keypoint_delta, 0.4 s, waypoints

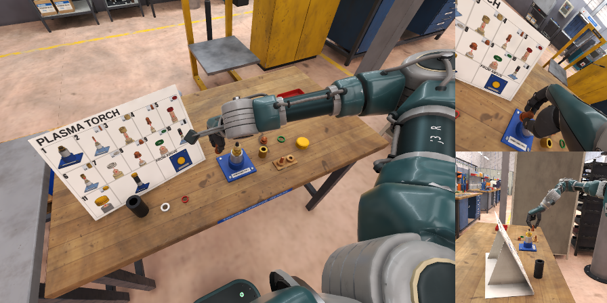R -30 479 387, 0 100 0, -40 0 92, 10, tips 15 33 124, 24 58 125, 7 58 125, -10 41 58, -22 40 54. Base. Head -24 53. Camera 659, 0 80 60, 100 0 0

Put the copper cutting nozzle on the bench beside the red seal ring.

R459584467495500510503500491t500506498i500498499m500497499r500500500l500501499 B500500500
